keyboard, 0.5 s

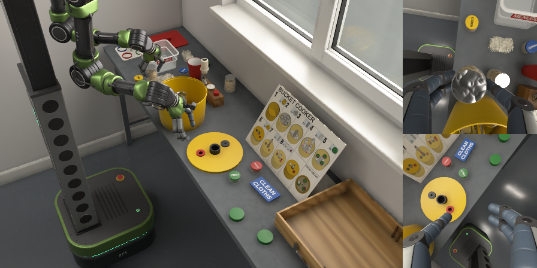R -57 1109 1219, 35 93 -12, -34 1 -94, 66, tips 0 -42 146, 12 41 147, -12 41 147. L -245 1180 1721, -11 97 19, 86 0 51, 48, tips 0 32 145, 12 -34 146, -12 -32 146. Base. Camera 2152, 0 68 73, 100 1 0

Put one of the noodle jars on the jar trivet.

R> x1 L> d55 r59 s66 q15 x15
